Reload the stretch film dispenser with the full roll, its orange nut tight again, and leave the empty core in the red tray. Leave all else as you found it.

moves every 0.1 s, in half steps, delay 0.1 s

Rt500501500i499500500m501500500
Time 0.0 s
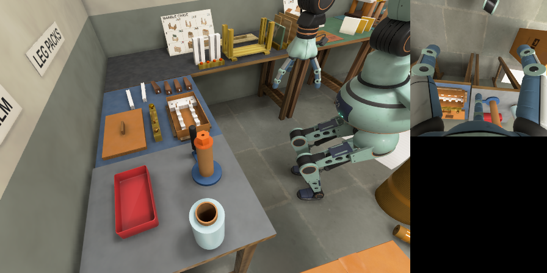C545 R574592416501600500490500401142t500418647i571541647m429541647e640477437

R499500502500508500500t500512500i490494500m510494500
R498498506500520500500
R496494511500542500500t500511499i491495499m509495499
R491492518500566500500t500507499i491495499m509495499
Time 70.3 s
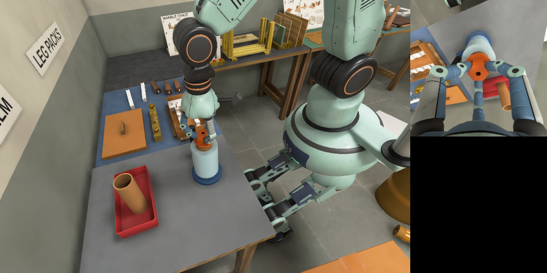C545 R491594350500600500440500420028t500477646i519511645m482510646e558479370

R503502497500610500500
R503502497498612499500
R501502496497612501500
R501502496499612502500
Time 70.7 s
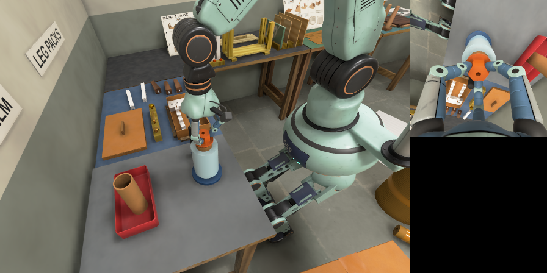C545 R491594350500600500400500490028t500477646i519511645m481510646e558479370

R501502496500612500500
R501502496498612499500
R501502496497612501500
R501502496499610502500
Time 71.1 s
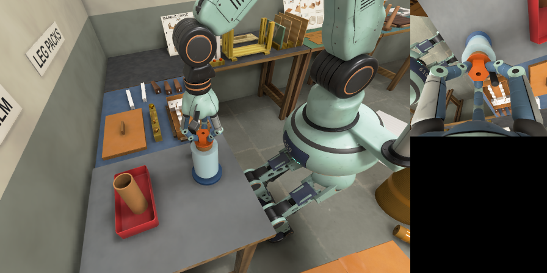C545 R491594350500600500426500567028t500478645i519512645m481511646e558480370

R499502496500610500500
R499502496500610500500
R499502496499612502500
R499502496499612502500
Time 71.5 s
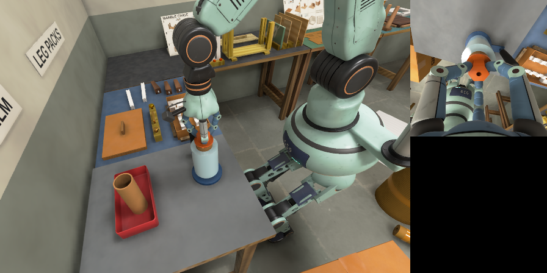C545 R491594350500600500499500600028t500478645i519512645m482511646e558480370

R499502497499612502500
R499502497500610500500
R499502497500590500500
R499502497499568502500
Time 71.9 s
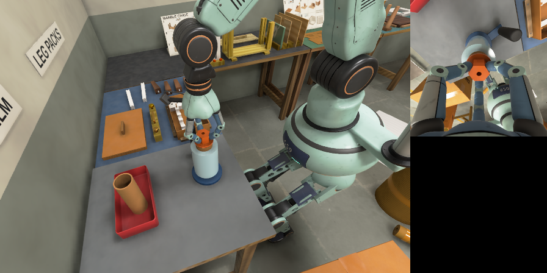C545 R491594350500600500571500570028t500478645i520512645m482512646e558479370

R501502498499538502500
hold
hold
R499502497500498500500t500513495i483490492m516488491
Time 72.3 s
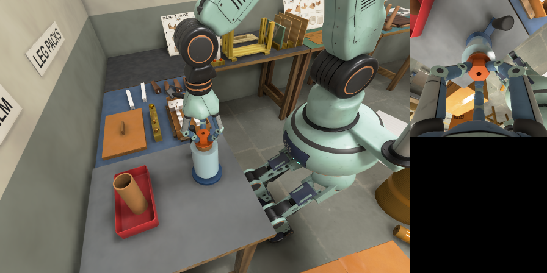C545 R491594350500600500586500552028t500478645i520511645m482511646e558479370

R499502497500494500500t500504499i494497498m506496498
R501500498500482500500t500499500i501500500m499500500
R499500497500464500500t500497500i503501500m497502500
R499502497501438498500t500495500i504502500m496503500
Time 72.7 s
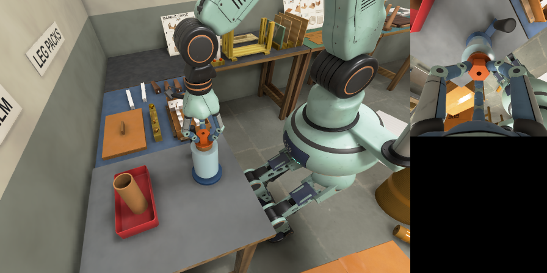C545 R491594350500600500580500560031t500476646i521513646m481512646e558479370

R500502500501416498500t500492500i507503500m492505500
R500500500500400500500i507503500
R500498500500390500500m495502500
R500500500500388500500t500499501i501500501
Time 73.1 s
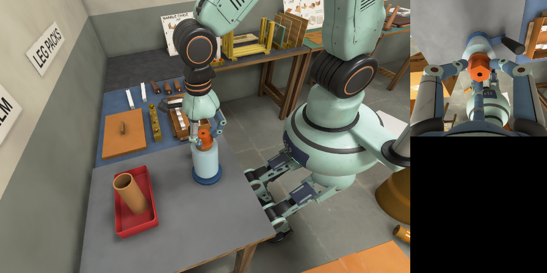C545 R491594350500600500526500597047t500469646i528516646m474516646e558480370

R500500500500390500500
R500500500500388500500
R500500500500388500500
R500500500500390500500t500499500
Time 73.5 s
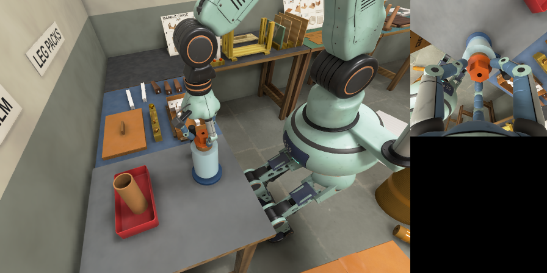C545 R491594350500600500445500584048t500468647i529516647m472516646e558479370

R500500500500388500500
R500500500500390500500
R500500500502388501500
R500500500502390501500
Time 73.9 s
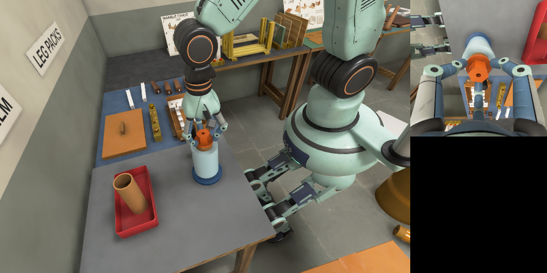C545 R491594350500600500403500524049t500467647i528516647m472516646e558479370

R500500500501388498500
R499500502501388498500
R500500500500388500500
R500500500500388500500
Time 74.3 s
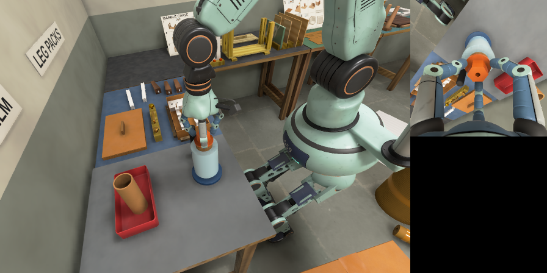C545 R491594350500600500417500444049t500467647i528516647m472516646e558479370

R500500500502390501500
R500500500502390501500
R500500500500390500500
R500500500501388498500
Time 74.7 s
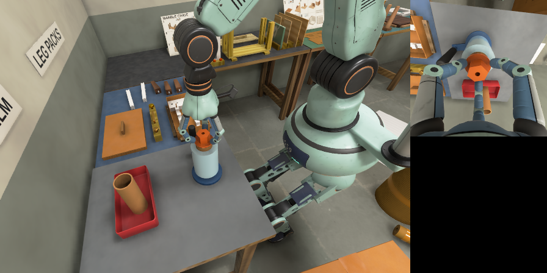C545 R491594350500600500497500400049t500467647i528516647m472516646e558479370

R500500500502388501500
R500500500500390500500
R500500500500390500500
R500500500500410500500
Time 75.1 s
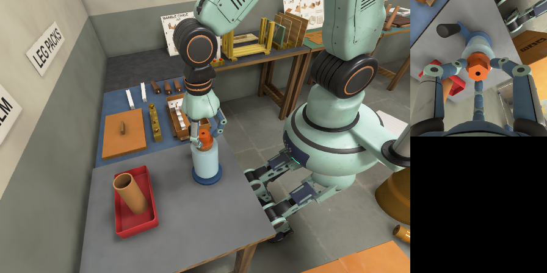C545 R491594350500600500572500431049t500467647i528516647m472516646e558479370

R500500500500434500500
R500500500500464500500
hold
hold
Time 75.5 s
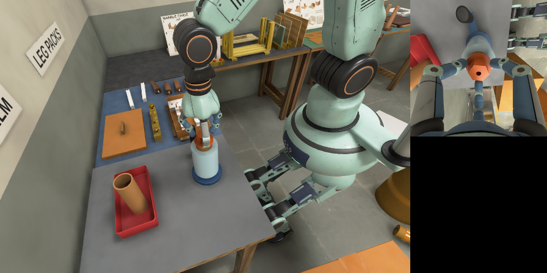C545 R491594350500600500594500466049t500467647i528516647m472516646e558479370

R500500500500502500500t500507500i494497500m504497501
R500500500500504500500t500512500i489494500m509494501
R500502500500506500500t500511500m510494501
R500502500500510500500t500506498i492496497m507496497
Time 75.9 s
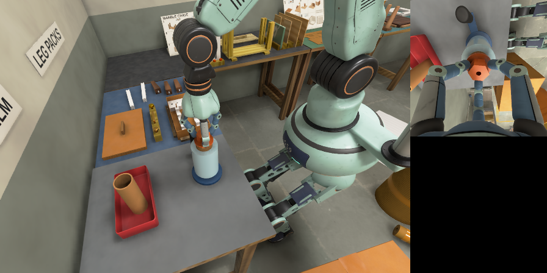C545 R491594350500600500593500464035t500475647i522513647m477513647e558479370

R500502500500530500500t500511494i486492492m513493492
R501502498500554500500t500517491i479488487m518490488
R501500498500582500500t500512495i484492492m511493494
R500500500500604500500t500513495i483491492m512492494
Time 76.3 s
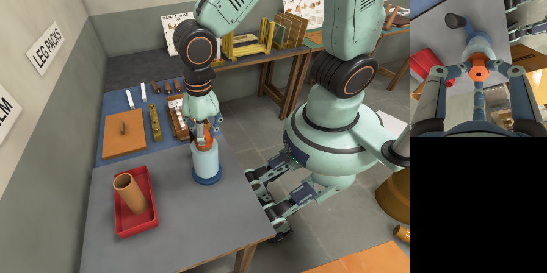C545 R491595350500600500579500438029t500477646i521511646m482511645e558480370

R503500499500618500500t500515493i480490490m514491492
R503500499500620500500t500517492i478489488m517489490
R503500499498618499500t500518491i478488487m519489489
R501500498497618501500
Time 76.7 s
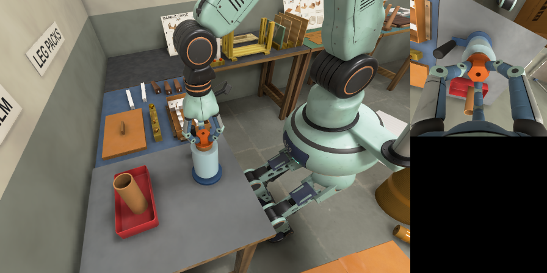C545 R491595350500600500504500400028t500477646i519511646m481510645e558480370

R501498498500618500500i479488488
R503498499500618500500m519490490
R503500499500620500500
R501498498497620501500
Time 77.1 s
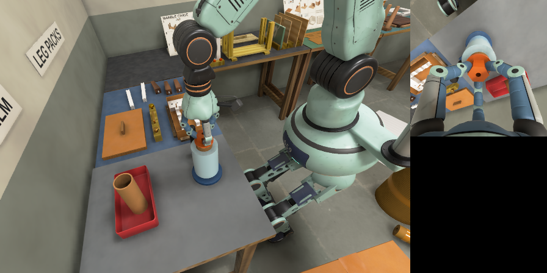C545 R491595350500600501424500435028t500477646i519511646m481510645e558480370

R501498496497618501500
R501498496500616500500
R501498498500616500500
R501500498499620502500
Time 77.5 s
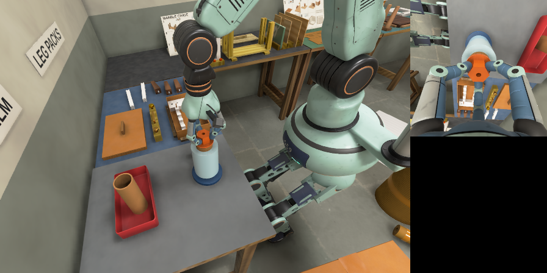C545 R491595350500600501402500518028t500478645i519511646m481511645e558480370

R499498497499618502500
R499498497498618499500
R499500497497618501500t500517492i479486487m519488489
R499498497499618502500
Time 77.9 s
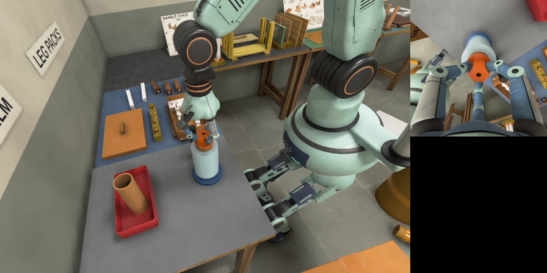C545 R491595350501600500443500582028t500478645i519512646m481511645e557480370

R499498497500616500500
R499500497500620500500
R498498499499620502500
R498498499499614502500
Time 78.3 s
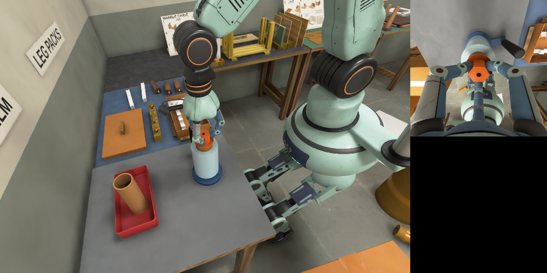C545 R491595350500600500539500592028t500478645i520511646m481511645e557480370

R498498499500592500500
R498498499500568500500
R498498499499538502500
hold
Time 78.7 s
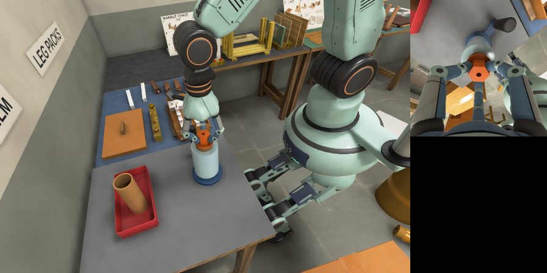C545 R491595350500600500585500552028t500478645i520511646m481511645e557480370

R498498499500502500500
hold
Rt500513495i483489491m514491493
R498498499500496500500t500504498i494496497m505497498
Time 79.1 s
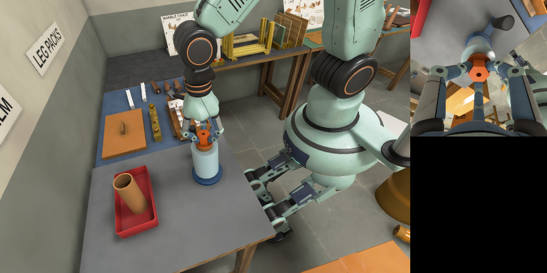C545 R491595350500600500587500550028t500478645i520511646m481511645e557480370

R498498499500490500500t500499500i501500500m499500500
R500498500499480502500t500497500i502501500m497501500
R500496500499464502500t500495500i504502500m496502500
R500498500500438500500t500492500i507503500m493505500
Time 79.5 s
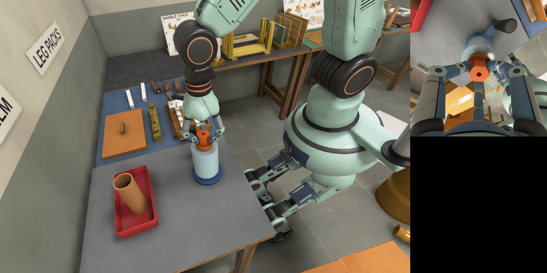C545 R491595350500600500581500559034t500475646i522513646m479512646e558480370

R500500500501414498500t500494501m494504501
R500500500503400499500
R500500500500392500500
R500500500500390500500t500499500
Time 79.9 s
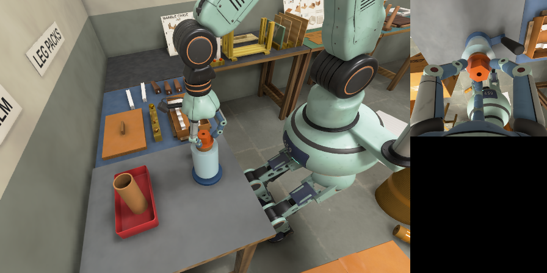C545 R491594350500600500527500596047t500468646i528516646m473516646e558480370

R499500502500392500500
R500500500500390500500
R500500500500388500500
R500500500500390500500
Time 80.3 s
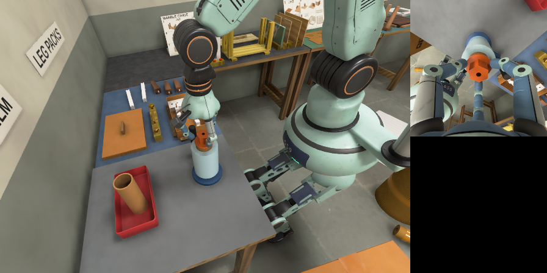C545 R491594350500600500446500584048t500468646i528516646m473516646e558480370

R500500500500392500500
R500500500500390500500
R500500500503392499500
R500500500503392499500
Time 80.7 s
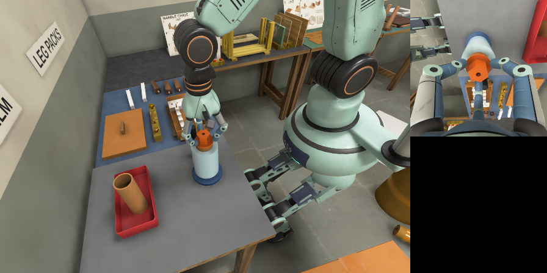C545 R491594350500600500401500517048t500468646i528516646m473516646e558479370

R500500500500390500500
R500500500500388500500
R500500500500390500500
R500500500500390500500
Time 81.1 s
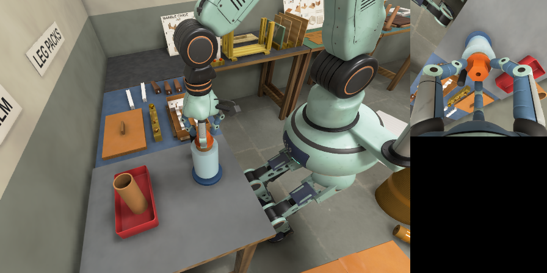C545 R491594350500600500421500438048t500468646i528516646m473516646e558479370

R500500500500390500500
R500500500503388499500
R500500500503390499500
R500500500500390500500
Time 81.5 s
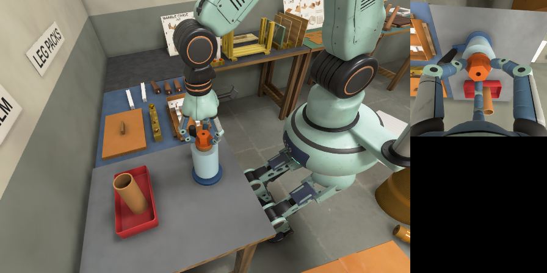C545 R491594350500600500493500400048t500468646i528516646m473516646e558480370

R500500500500390500500
R500500500500390500500
R500500500500394500500
R500500500500414500500
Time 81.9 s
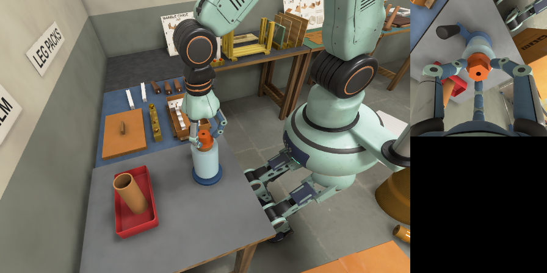C545 R491594350500600500562500421048t500468646i528516646m473516646e558480370

R500500500500436500500
R500500500500464500500
hold
hold
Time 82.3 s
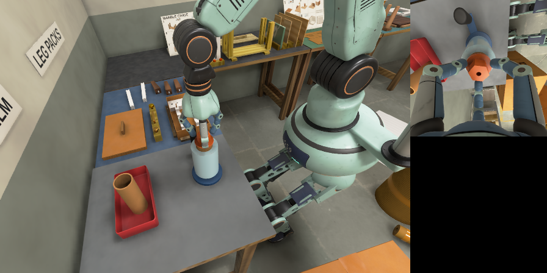C545 R491594350500600500592500461048t500468646i528516646m473516646e558480370

Rt500505500i495497500m505497500
R500502500500504500500t500511500i490494500m510494500
R500502500500506500500t500511500
R500502500500510500500t500503499i496498499m504498499
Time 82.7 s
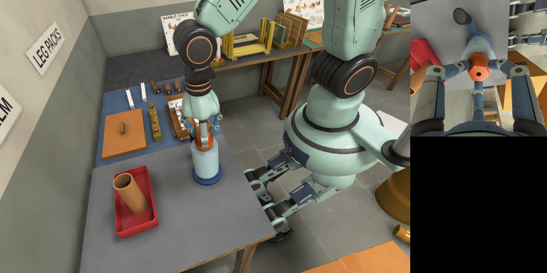C545 R491595350500600500591500459035t500475646i523513647m478512647e558480370

R500500500500530500500t500508497i489494495m511494495
R500502500500554500500t500515493i480489489m519489489
R500502500500582500500t500518491i477488487m522486486
R500500500500606500500t500517492
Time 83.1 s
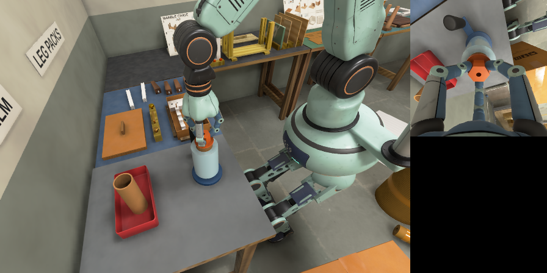C545 R491595350500600500575500434029t500478646i520510646m482512646e558480370

R500500500500616500500m520486487
R500500500500618500500
R501500498500618500500i477490488m520485488
R501500498500618500500
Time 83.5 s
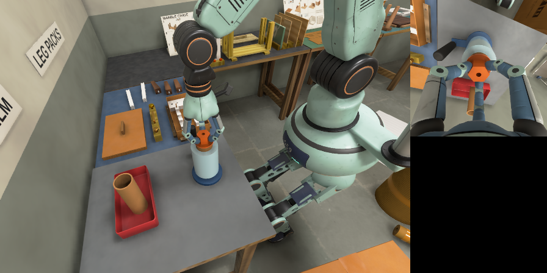C545 R491595350500600500499500400028t500478645i520510645m482512645e557480370

R500500500499618502500
R500500500499616502500
R501500498498618499500
R501500498498620499500
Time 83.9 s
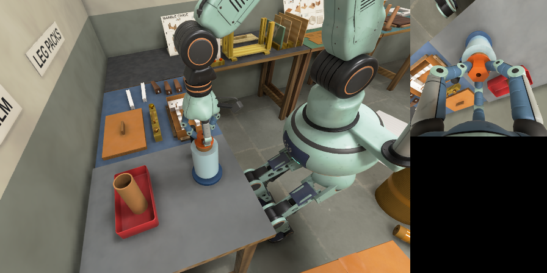C545 R491595350500600500422500438028t500478645i519511645m481511646e558480370

R500500500499618502500
R501500498499618502500
R501500498498618499500
R500500500498618499500
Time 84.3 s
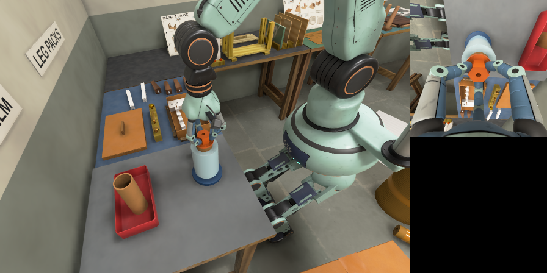C545 R491595350500600500401500512028t500478645i519511645m481511646e558480370

R501500498500618500500
R501500498500616500500
R500500500499618502500
R500500500499618502500
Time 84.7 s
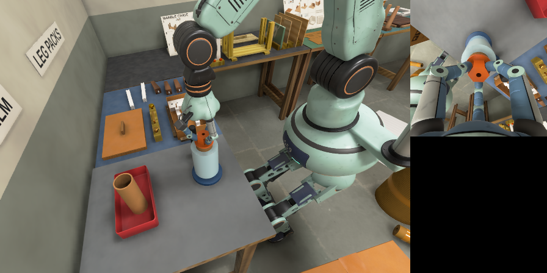C545 R491595350500600500456500590028t500478645i519511645m481511646e557480370

R499500497500618500500
R499500497500618500500
R500500500499618502500
R500500500499614502500m521484487
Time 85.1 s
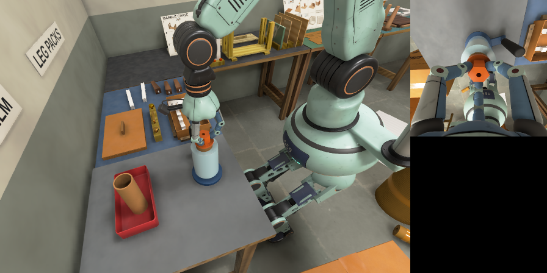C545 R491595350501600500532500595028t500478645i519511645m481511646e557480370

R500500500500592500500
R500500500500566500500
R501500498500536500500
R501500498500512500500
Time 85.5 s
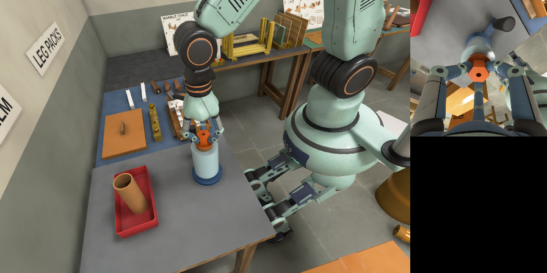C545 R491595350500600500587500549028t500478645i519511645m481511646e557480370

hold
hold
R498498499500498500500t500508497i488494495m511492495
R498498499500492500500t500501500i499500500m501500500
R500498500500480500500t500498500i502501500m498501500
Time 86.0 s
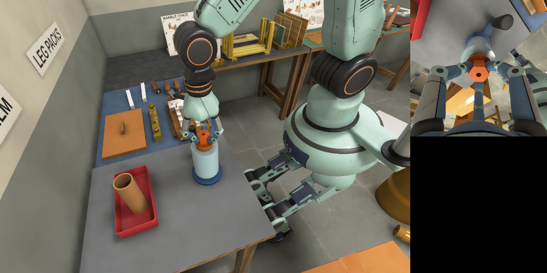C545 R491595350500600500588500547028t500478645i519511645m481511646e557480370

R500498500500464500500t500496500i503501500m497502500
R501498498500440500500t500492500i506503500m493504500
R500500500500416500500t500491500i507503500m493505500
R500500500500398500500t500495500i507503500m495503500
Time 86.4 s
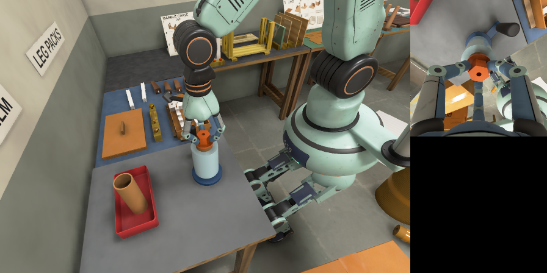C545 R491595350500600500571500570037t500473646i523514646m477513646e558480370

R500500500500392500500i503501500
R500500500500390500500
R500500500500390500500
R500500500500392500500
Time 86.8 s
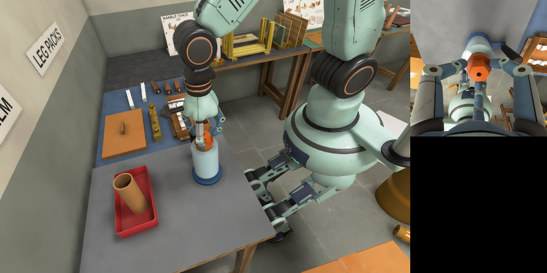C545 R491595350500600500510500600049t500468646i529516646m472516646e558480370

R500500500500390500500
R500500500500390500500
R500500500500392500500
R500500500502390501500
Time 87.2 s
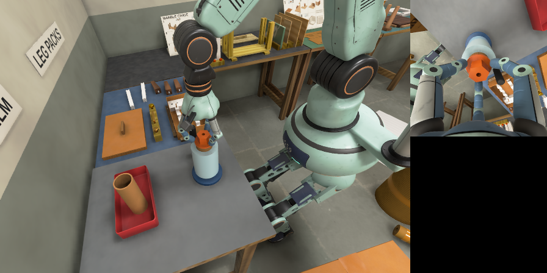C545 R491595350500600500433500575049t500468646i528516646m472516646e558480370

R500500500502390501500
R500500500500390500500
R499500502501390498500
R500500500501390498500
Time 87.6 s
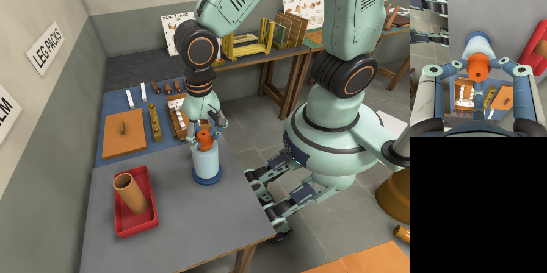C545 R491595350500600500400500491049t500468646i528516646m472516646e558480370

R500500500500392500500
R500500500500390500500
R500500500500390500500
R500500500502388501500
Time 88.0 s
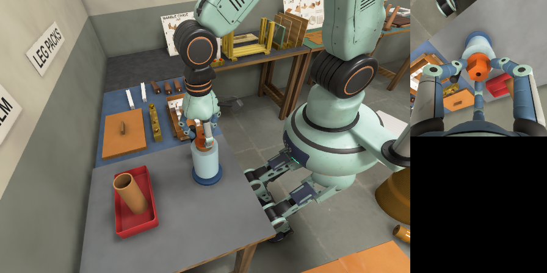C545 R491595350500600500439500421049t500468646i528516646m472516646e558480370

R500500500502390501500
R500500500500390500500
R500500500501390498500
R500500500502390501500
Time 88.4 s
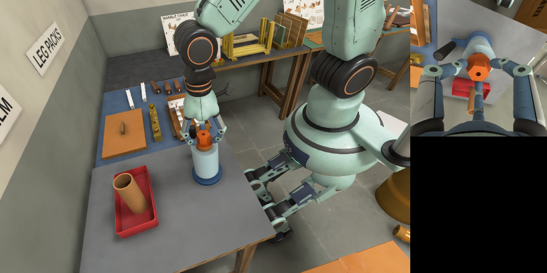C545 R491595350500600500519500402049t500468646i528516646m472516646e558480370

R500500500500394500500
R500500500500414500500
R500500500500434500500
R500500500500464500500
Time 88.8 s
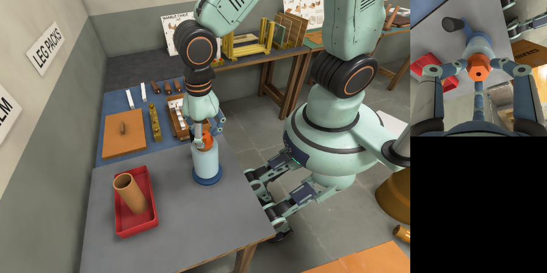C545 R491595350500600500582500442049t500468646i528516646m472516646e558480370

R500500500500488500500
hold
hold
R500500500500502500500t500510500i490495500m510494500
